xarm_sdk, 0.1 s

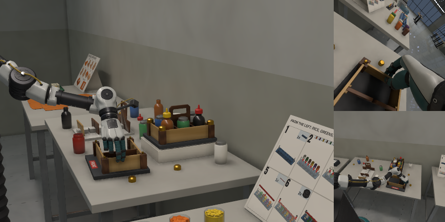R 243 -800 916, 2 -3 -100, -48 -88 2, 0, tips 15 39 124, 24 54 126, 7 54 125, -10 41 59, -20 38 57. Base. Camera -711 -1990 1431, 69 69 -23, 70 -71 -2
arm.set_servo_cartesian([243.5, -799.8, 916.4, 178.9, -1.8, -28.9])
arm.set_gripper_position(3)
arm.move_thumb(15.1, 38.7, 124.0)
arm.move_index(23.8, 53.9, 125.5)
arm.move_middle(6.6, 54.1, 125.1)
arm.move_ring(-9.9, 40.9, 58.9)
arm.move_little(-20.4, 38.0, 56.6)
base.move(0.0, 0.0, 0.0)

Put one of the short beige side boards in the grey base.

arm.set_servo_cartesian([243.4, -799.7, 915.9, 178.9, -1.7, -28.9])
arm.set_gripper_position(19)
arm.move_thumb(15.1, 36.5, 124.1)
arm.move_index(23.9, 56.0, 125.6)
arm.move_middle(6.5, 56.2, 125.2)
arm.move_ring(-10.0, 41.1, 58.4)
arm.move_little(-19.8, 38.0, 57.0)
base.move(0.0, -0.1, 0.0)
